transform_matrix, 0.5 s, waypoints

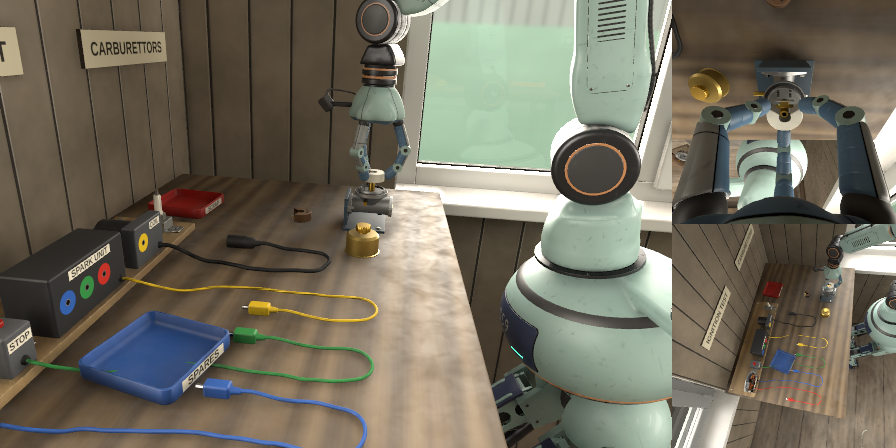R 286 -129 102, 0 0 -100, -64 -77 0, 38, tips 0 -26 146, 24 14 146, -24 14 146. Base. Camera 403 728 325, -6 -93 -36, -100 5 4
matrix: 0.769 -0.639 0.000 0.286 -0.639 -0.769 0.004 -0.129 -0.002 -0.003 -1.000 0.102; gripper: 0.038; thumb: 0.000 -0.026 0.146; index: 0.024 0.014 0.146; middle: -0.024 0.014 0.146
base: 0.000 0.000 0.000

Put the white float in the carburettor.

matrix: 0.769 -0.639 0.001 0.286 -0.639 -0.769 0.004 -0.129 -0.001 -0.004 -1.000 0.083; gripper: 0.023; thumb: 0.000 -0.021 0.144; index: 0.017 0.009 0.144; middle: -0.018 0.010 0.144
